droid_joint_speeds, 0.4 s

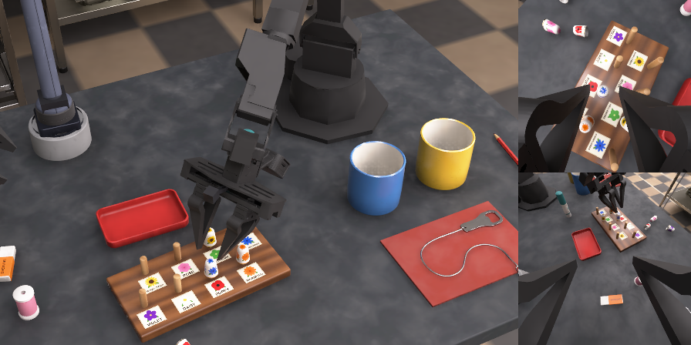R joints 58 -12 124 27 22 144, 251 -93 187, 24 71 -66, 96 -29 3, 66. L joints 40 9 115 17 28 151, 387 156 70, 28 -42 -86, -83 -56 1, 34. Camera 1148 -41 907, -70 25 -67, 33 94 -1

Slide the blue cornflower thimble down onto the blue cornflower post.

[0.00, 0.00, 0.00, 0.00, 0.00, 0.00, 0.00, 0.00, 0.08, 0.04, 0.05, -0.13, -0.07, 0.48]
